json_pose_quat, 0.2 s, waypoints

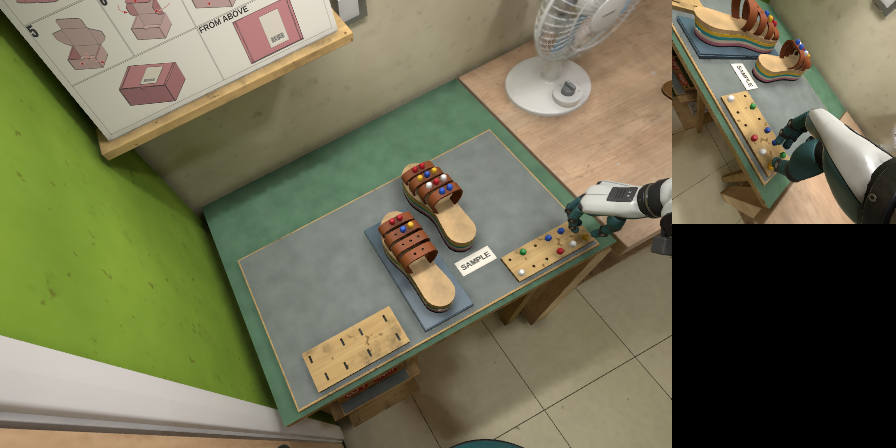R 432 -501 83, 0 0 -100, 95 32 0, 20, tips 15 30 125, 24 64 126, 7 65 126, -10 40 66, -22 39 60. Base. Camera 338 22 896, 47 -16 -87, -58 -79 -17
{"arm": {"position": [0.432, -0.501, 0.083], "rotation": [0.000, -0.583, -0.812, -0.002], "gripper": 0.020, "thumb": [0.015, 0.030, 0.125], "index": [0.024, 0.064, 0.126], "middle": [0.007, 0.065, 0.126], "ring": [-0.010, 0.040, 0.066], "little": [-0.022, 0.039, 0.060]}, "base": [0.000, 0.000, 0.000]}

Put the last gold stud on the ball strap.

{"arm": {"position": [0.426, -0.519, 0.062], "rotation": [0.000, -0.583, -0.812, 0.000], "thumb": [0.015, 0.029, 0.124], "index": [0.024, 0.064, 0.125], "middle": [0.007, 0.065, 0.125], "ring": [-0.010, 0.041, 0.065], "little": [-0.021, 0.039, 0.060]}}
